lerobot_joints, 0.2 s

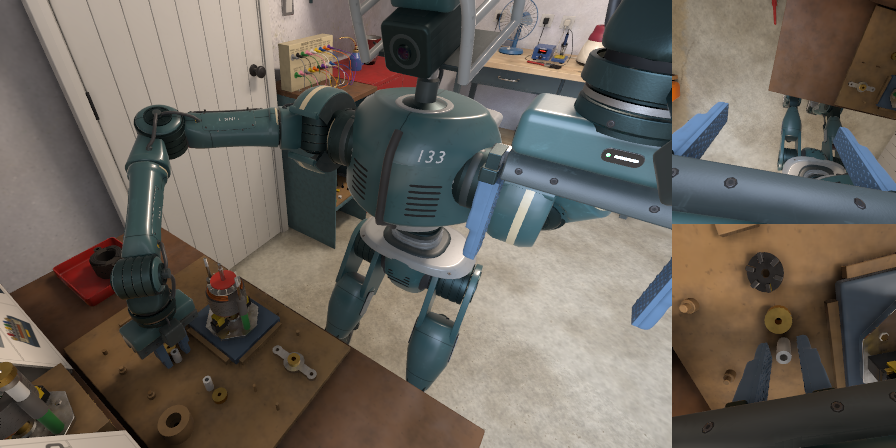R joints 98 41 -118 91 -84 67 -42, 497 -230 34, 0 0 -100, -100 1 0, 28. L joints 156 43 -123 89 -45 108 -140, 380 258 448, 0 0 -100, 0 -100 0, 110. Torso joints 378. Base. Camera 635 229 640, -65 -45 -61, -58 82 1
{"right_j1.pos": 97.9, "right_j2.pos": 41.1, "right_j3.pos": -118.2, "right_j4.pos": 91.1, "right_j5.pos": -84.2, "right_j6.pos": 67.1, "right_j7.pos": -41.9, "right_grip.pos": 25, "left_j1.pos": 156.3, "left_j2.pos": 42.7, "left_j3.pos": -122.6, "left_j4.pos": 89.0, "left_j5.pos": -45.2, "left_j6.pos": 108.5, "left_j7.pos": -140.1, "left_grip.pos": 100, "t1.pos": 377.6, "forward.pos": 0.0, "left.pos": 0.0, "turn_left.pos": 0.0}

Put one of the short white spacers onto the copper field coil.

{"right_j1.pos": 97.9, "right_j2.pos": 41.1, "right_j3.pos": -118.2, "right_j4.pos": 91.1, "right_j5.pos": -84.2, "right_j6.pos": 67.1, "right_j7.pos": -42.4, "right_grip.pos": 0, "left_j1.pos": 156.3, "left_j2.pos": 42.7, "left_j3.pos": -122.6, "left_j4.pos": 89.0, "left_j5.pos": -45.2, "left_j6.pos": 108.5, "left_j7.pos": -140.1, "left_grip.pos": 100, "t1.pos": 377.6, "forward.pos": 0.1, "left.pos": 0.1, "turn_left.pos": 0.0}
